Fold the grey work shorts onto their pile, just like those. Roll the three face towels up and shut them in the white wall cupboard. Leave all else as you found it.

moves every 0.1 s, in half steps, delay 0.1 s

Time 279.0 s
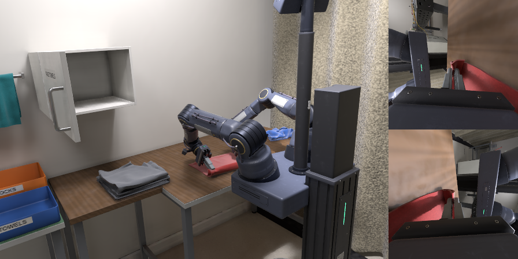C517 R565661627544548424524412458004e595583650 L512661597544548424476588541005e490585579

R492512515517500510500 L490514515517502510500
R494508510512500507500 L494508510512502507500
hold
hold
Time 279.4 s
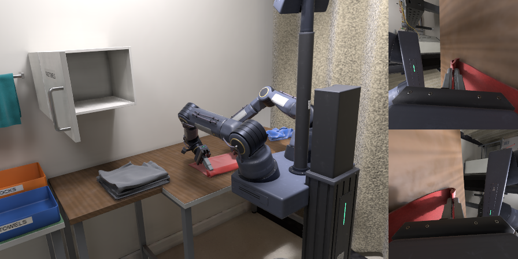C517 R564663629542556428528417452004e596580650 L511663599541556428472583548005e490583579

hold
hold
hold
L501498496
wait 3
R501500502502502501500 L497500503502500501500
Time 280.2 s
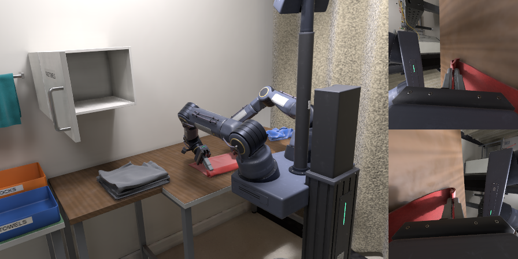C517 R564663629542556428528417452004e596580650 L511663599541556428472583548005e490583579

R497502505505502503500 L494502510505502503500
R496504507507502504500 L493504512507502504500
R496504507507502504500 L493506512509502504500
R496506509510502506500 L493508512512502505500
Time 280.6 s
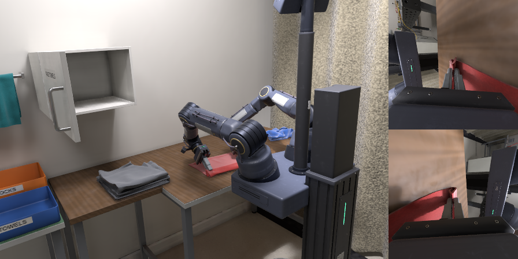C517 R563664631539560430529420448004e597579650 L510664601539560430471580552005e490582579

R496510509512500505500 L495508512512502507500
R498508507509500504500 L497506505
R498502501 L498502501
hold
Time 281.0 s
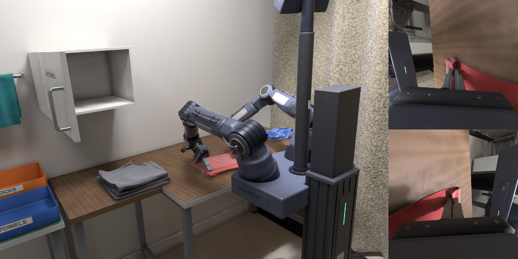C517 R562666632537564433531423443004e597578650 L509666603537564433469577556005e490581579

hold
R503494495500500500511 L503494495502500499511
R504490493 L504492493
L504492493
hold
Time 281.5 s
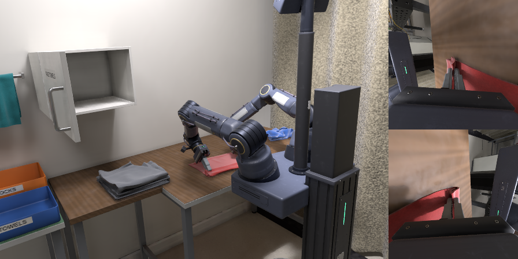C517 R562665632537564433531423443004e597577650 L509665602537565433469576557005e490580578

hold
R500498500501500502500 L501498502
R492492510503500503500 L491494513505500503500
R485488521510500506500 L485488521510500506500
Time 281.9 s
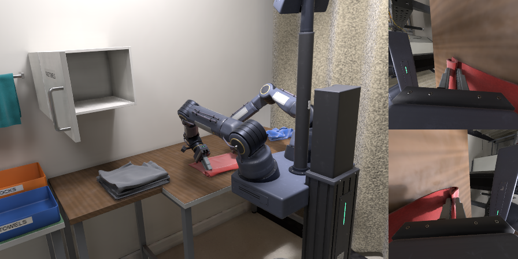C517 R562664632537565433531424443015e598576650 L509664603537565433469576557016e490579578

R485484521517500508500 L484484519517498510500
R491482511522500511500 L492482510522500511500
R497478503527500515500 L499478502525500514500
R499476498529500517500 L502476499527500515500
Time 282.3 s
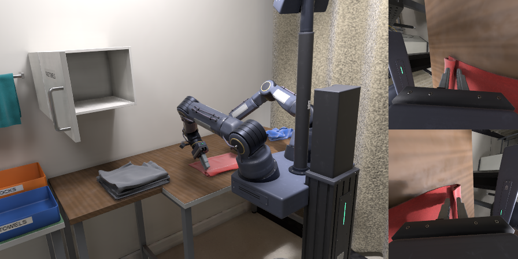C517 R559661636532575442536433435015e600567648 L506661606532575442464566566016e489570575

R501476498529500517500 L502476499529500517500
R501480498529500515513 L501480498531500516512
R503488495529500517500e528448482 L503486497531500516500
R504494493529500517500e526452482 L505494495529500515500
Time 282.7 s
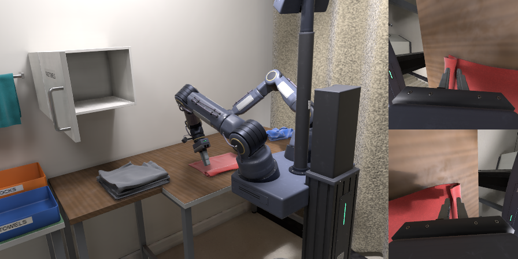C517 R559657635522588459543453423015e606554645 L507657606522589460457546578017e488556567

R508500490529500515500 L508500490529500517500e501454465
R508500485531500516500 L510500485529498517500
R513500480529498517500 L515500479529498517500
R515498479529498517500 L518500476529500517500
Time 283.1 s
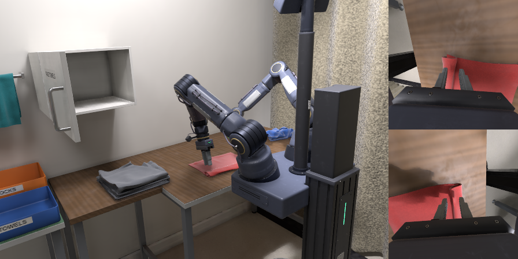C517 R561657633511597479547476415028e610543639 L508657604512597479452524584028e490546559

R518500474531500516500 L522500473531500516500
R519498472529500515500 L521498471529500515500
R513498480 L515498479517500508500
R506498492505500505500 L508498492507500502500
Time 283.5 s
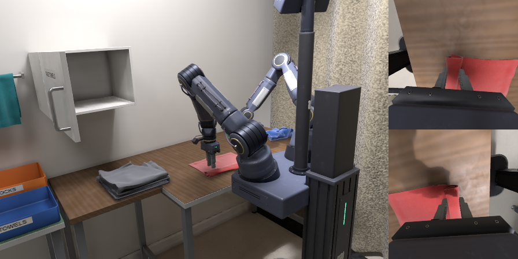C517 R564657628500600499549499413028e609534631 L512657599500600499451501587028e496536555

hold
hold
R503508497504498499496 L503510495503500503497
R505518495506498500500 L504518493505498505500
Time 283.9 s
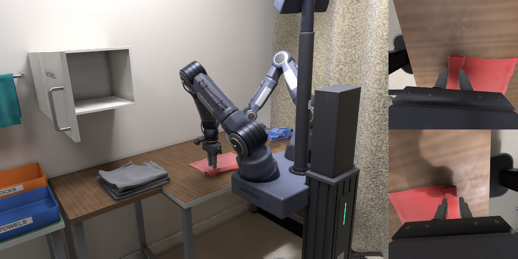C517 R564657628499600500549500413028e608534630 L513658599500600501451499587028e496536555

R505524495507498502500 L504524493505498505500
R503524497507500502500 L503522497505500503500
R501524498 L503524497
R501524498 L502524499
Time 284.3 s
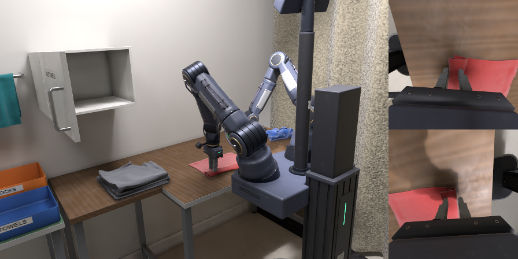C517 R565663628498600505550505413024e602535629 L513663598497600504450495587025e499537559

R500524500 L498524501
R498522501 L499522502
R500514500 L500514500
R500506500 L499506498
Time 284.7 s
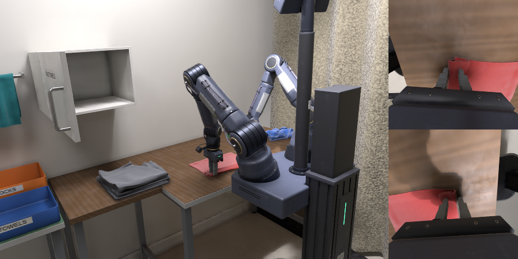C517 R565667628498600505550505413024e598538630 L513667598497600504450495587025e499539563

hold
hold
R500502500500500500497 L501502498500500500497
hold
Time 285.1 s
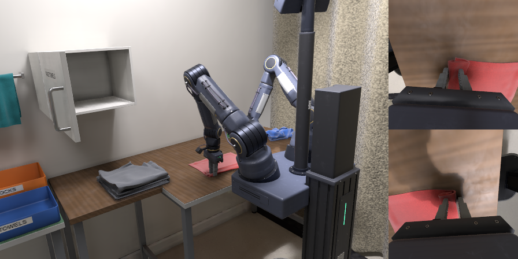C517 R565667628498600505550505413024e598538630 L513667598497600505450494587025e499539563

hold
L501502498498500501497
R501502498498500501497
L501502496498500499497
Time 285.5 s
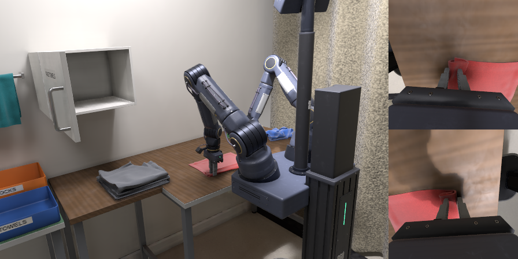C517 R565667628498600505550505413018e598538630 L513667598497600505450494587020e500539563

R503502497500500500497
hold
hold
hold
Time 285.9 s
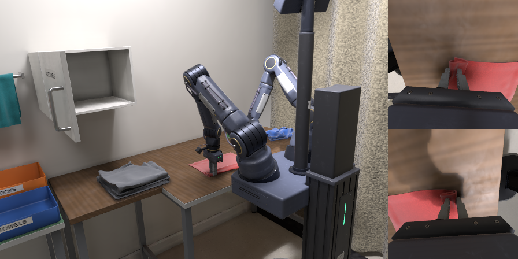C517 R565667628497600505550506414016e598537630 L513667598497600505450495587017e499539563

R501502498498500499497 L501504498500500500497
hold
R501502498500500500497 L501502498500500500497
R503502497500500500500
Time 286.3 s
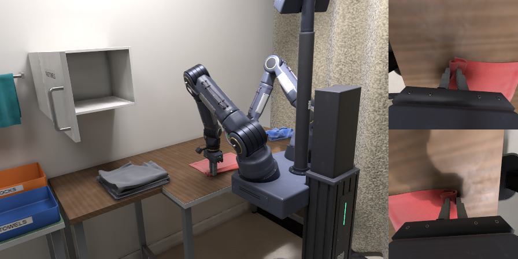C517 R565667628498600505550505413012e598538630 L513667598497600505450494586013e499539563

R501502498500500500497 L501502496498500501497
hold
R501502498499500498497 L499502498500500500497
hold
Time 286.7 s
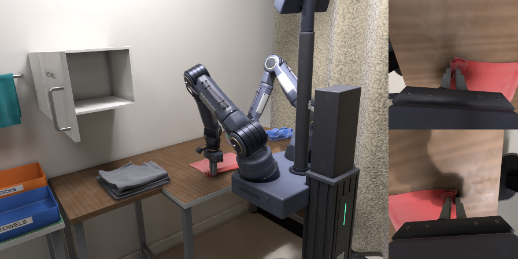C517 R565667628498600505550505414008e598538630 L513667598497600504450495586009e499539563

L499504498500500500497
hold
R501504498500500500497
hold
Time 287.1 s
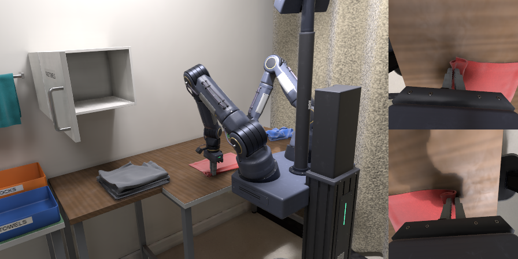C517 R565667628498600505550505413005e598538630 L513668598497600505450495586005e499539563

hold
hold
hold
R502502499500500500507
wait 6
R499496502488500493500 L498494501488502493500
R500490506476502488500 L495488504475502486500
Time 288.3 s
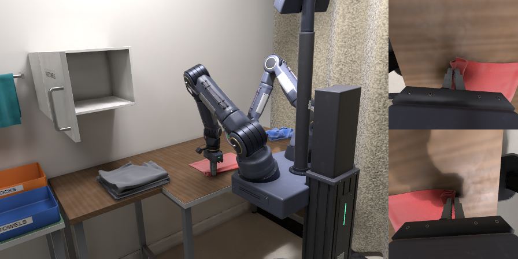C517 R565667628499600504550505414006e600539632 L513667598497600504450495587005e497540562

R500488506469502484500 L495486505468500482500
R500488506467500484500 L497488503468500482500
R499488504467500484500 L497488503470500481497
R497490505469500484500 L497490505471500483500
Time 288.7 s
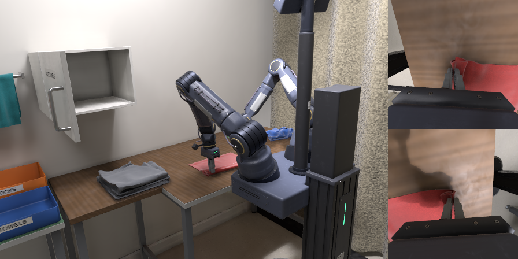C517 R564665629510598483549481415005e608547641 L512665599510598483451520585005e489549561

R497492505468500482500 L495492505469500484500
R498492507468500482500 L495492505469500484507
R496492507468500482500 L496492507468500482507
R496492509471500483500 L496492507469500484500
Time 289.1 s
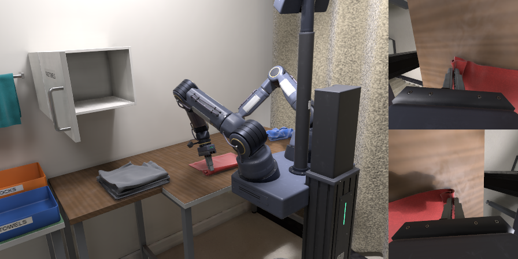C517 R563663631522590461544456422005e606557646 L511663601522590462455544578004e487559567

R496492509471500483500 L494494508471500483500
R494494510471500485500 L494494508471500483500
R493498512473500485500 L492498510471500485500
R493502514473498485500 L491502513472502487500
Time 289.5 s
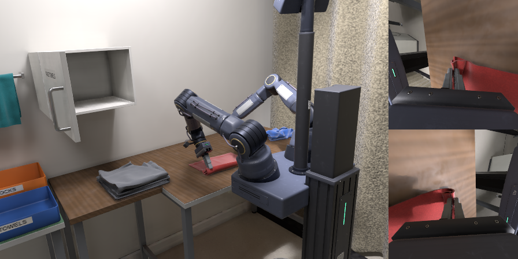C517 R562662633531576444538435434005e601569649 L510662603532576444462565566005e488571574

R493504514473498485500 L491504513474502486500
R492506515475500486500 L492506515475500486500
R492508515 L492508515485500492500
R490510517 L490510515
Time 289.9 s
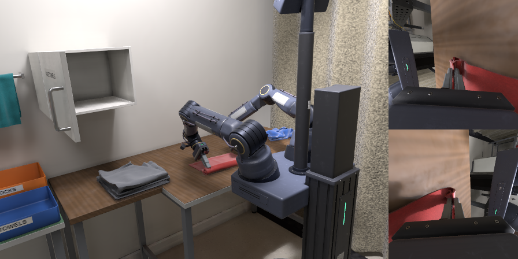C517 R560663637539561431531421447005e595582650 L508663607539562432470579554005e493586581

R490510517504500501500 L490508517503500503500
R488510518507500504500 L488510518507500504500
R493508512 L493508512
hold
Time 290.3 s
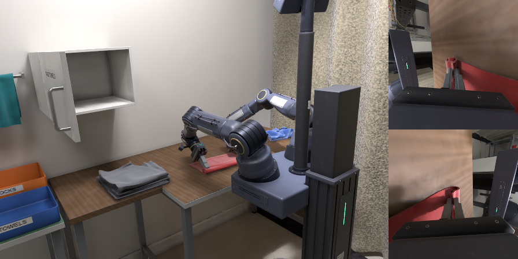C517 R558665641538563433532423445005e593584649 L505665611538564433469577555005e494588583

R502500499502500499500
hold
R501498498502500499511 L501498498501500502511
R503496495502498499500 L502494493
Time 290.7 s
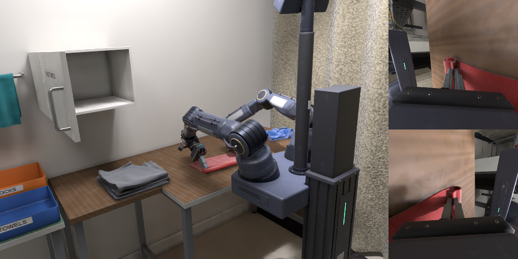C517 R557665641538564433532423444005e593584649 L505665611538564433469577556005e494588583

R504492493 L506492490
R504494493 L504494493500498500500
R503496495502500501500 L503496495
hold
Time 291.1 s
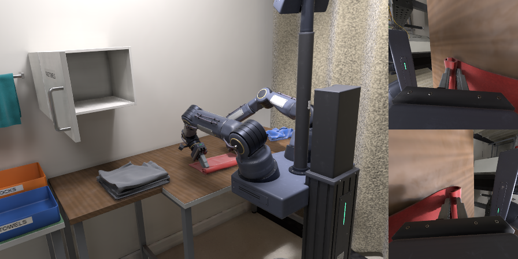C517 R558665640538564434532423444016e593582649 L506664610538564433468577555016e493586582

R500496500 L500498500502500501500
R491494511507500504500 L491494511510500506500
R483488521515500508500 L485488521517500510500
R486484518522500513500 L487484520522500511500
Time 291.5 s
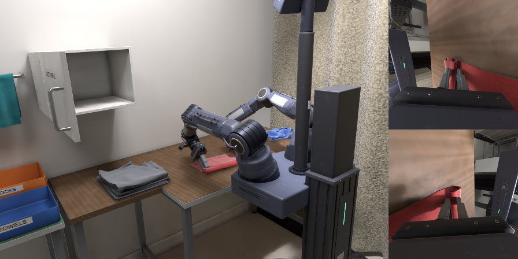C517 R557664642537568437534427441016e593579649 L504664612536568436466573559016e493583581

R492482510525500514500 L493482512524500512500
R497478503527500515500 L495478505527500515500
R498474499527500515500 L500474500528500517500
R499474498529500515500 L503476497527500515500
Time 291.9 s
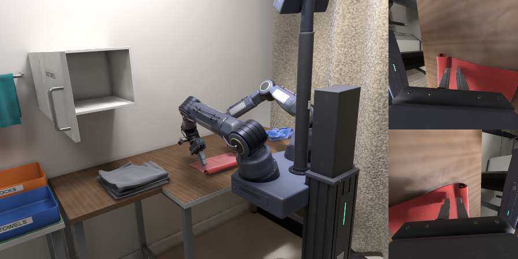C517 R555660644529581450540442429016e599566648 L503660614529581449459558570016e490569576

R501478498529500515512e534442489 L503478497529500515513
R503488495527500515500e534450487 L503486495529500515500e490444461
R504494493528500517500 L505492495527500515500
R508498490527500515500 L506498490527500515500
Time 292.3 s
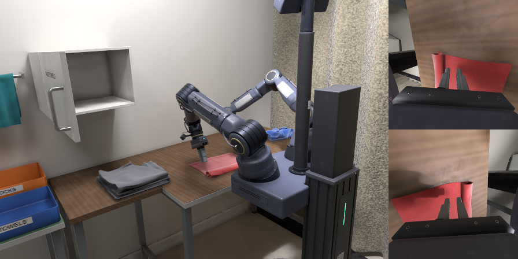C517 R555657643519592467546462420023e605554644 L504657614519592467454538580020e489557568

R509498487527500515500 L509500487528500517500
R514500482529500515500 L514500482529500517500
R517500477529500515500 L517500477527500515500
R517500472527500515500 L520498474527502515500
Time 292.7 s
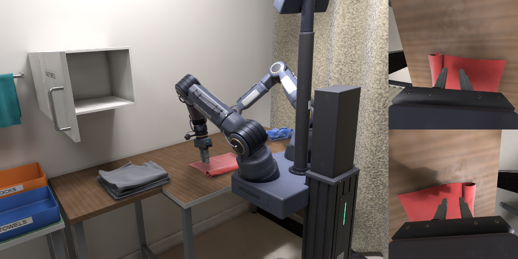C517 R557657641509599487549484414028e609544639 L505657611508599486451516585029e491546561

R519500472525500516500 L520500474526502514500
R513498480515500510500 L516498481517500508500
R506498492
hold
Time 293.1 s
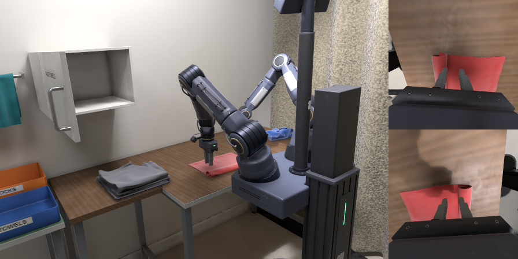C517 R560657636500600501550501413028e609537634 L509657607500600500450500587029e495539557

L500500500500500500500
hold
hold
R507498488502500501500 L507498486
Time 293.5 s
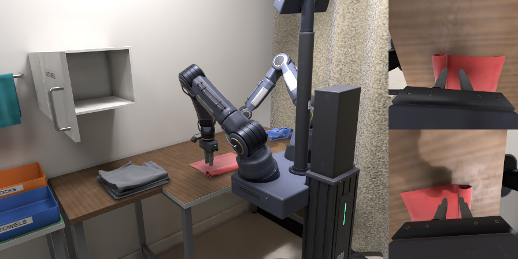C517 R560657636500600500550500413028e610537634 L509657607500600500450500587029e495539557

R512500476502498501500 L514500474502500501500
R515500471502498501500 L516500469
R514500474 L517500471502498501500
R512502476502498501500 L514502474502498501500
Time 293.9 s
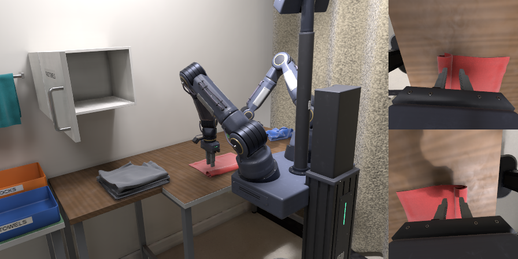C517 R563657632499600502550502414028e609535631 L511657602499600501450498587029e496536556

R511502478 L514502474502498501500
R509502481502498501500 L511502478
R506502484 L510502483502498501500
R505504488502498501500 L507504486
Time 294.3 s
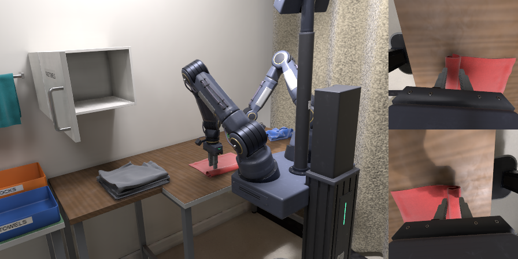C517 R565658628498600503552504414028e608533629 L514658598498600503449497586029e499534555

R504504493 L506504490502500501500
R504506493502500501500 L502506493
R501508498 L501508498
R501514498 L501514498
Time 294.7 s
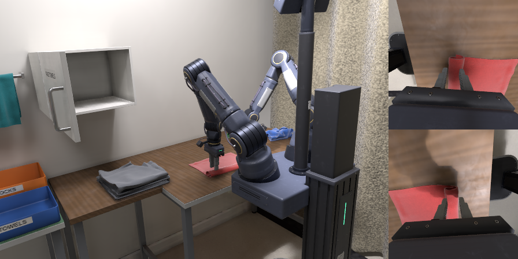C517 R565659627497600505552506415028e606533628 L514659596497600504449495586029e500534556

R500518500 L502518499
R500522500 L500522500
R500524500 L500524500
R500528500 L500528500
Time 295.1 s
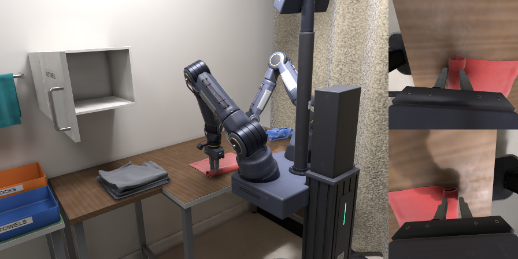C517 R565663627497600505552506415028e602536630 L514663596497600504449495586029e500536560

R500526500 L500528500
R500518500 L498518501
R502506499500500500497 L500506500502498499497
R502502499
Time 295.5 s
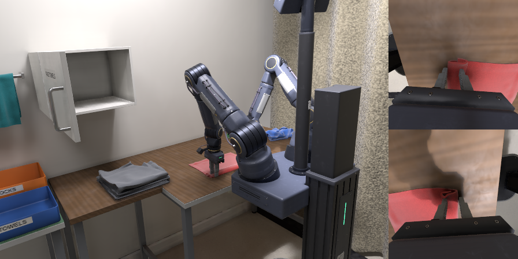C517 R565667627497600505552506415028e599538630 L514667596497600504449495586028e500539563

hold
R502502499500500500508
R503502497500500500497 L501500498498500501497
hold
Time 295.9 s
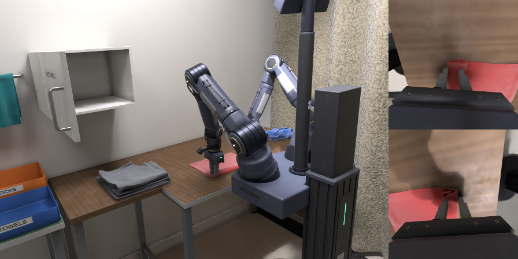C517 R565667627497600505552506415025e599538630 L514667597497600505448494585023e500539563

R501502498499500498500 L501502496500500500497
hold
L501502496500500500497
R503502497500500500497
